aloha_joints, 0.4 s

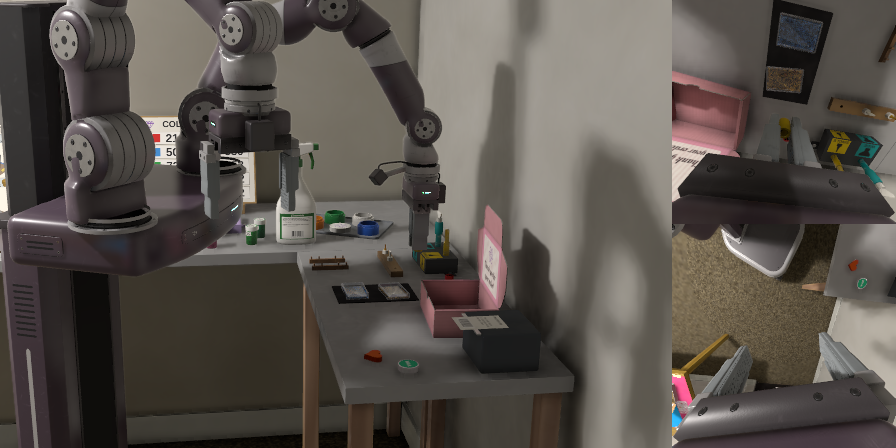R joints 19 -8 12 122 0 55 31, 309 -275 1006, -1 0 -100, 77 64 0, 94. L joints 14 28 29 92 1 31 8, 443 281 808, 0 -1 -100, -39 92 -1, 16. Torso joints 624. Base. Camera 692 -1314 1288, -24 93 -27, 97 25 1
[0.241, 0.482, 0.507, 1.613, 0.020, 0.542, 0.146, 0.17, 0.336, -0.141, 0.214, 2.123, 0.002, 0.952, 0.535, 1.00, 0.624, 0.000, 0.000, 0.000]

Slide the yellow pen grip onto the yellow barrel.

[0.431, 0.591, 0.397, 1.426, 0.001, 0.729, -0.028, 0.00, 0.335, -0.141, 0.214, 2.123, 0.000, 0.952, 0.537, 1.00, 0.624, 0.000, 0.000, 0.000]
